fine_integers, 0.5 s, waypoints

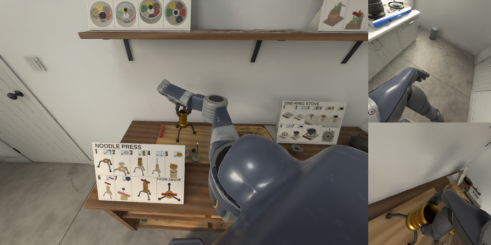R 553 -544 206, 1 1 -100, -38 -92 -1, 49, tips 14 14 124, 24 78 125, 6 78 125, -10 43 56, -22 42 51. L 366 458 433, 61 -37 -70, -10 -91 40, 96, tips 15 12 123, 21 -106 124, 4 -106 125, -13 -107 122, -28 -104 102. Base. Head -47 40. Camera 91 -61 691, 52 -56 -65, -73 -69 0
55332,-54373,20571,-30709,6091,-50,4890,1401,1400,12428,2375,7775,12514,603,7804,12501,-989,4326,5556,-2179,4206,5078,36563,45844,43308,25651,537,9065,9600,1502,1196,12309,2110,-10564,12424,398,-10617,12530,-1256,-10691,12154,-2816,-10436,10223,0,0,0,-8142,7001

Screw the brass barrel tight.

55357,-54506,20603,-30923,-5105,20,5813,1399,932,12438,2376,8219,12519,601,8309,12505,-1001,4355,5538,-2103,4125,5135,36556,45796,43331,25648,530,9075,9600,1501,1195,12310,2110,-10563,12425,399,-10616,12531,-1257,-10691,12154,-2816,-10435,10223,1,0,1,-8126,7001
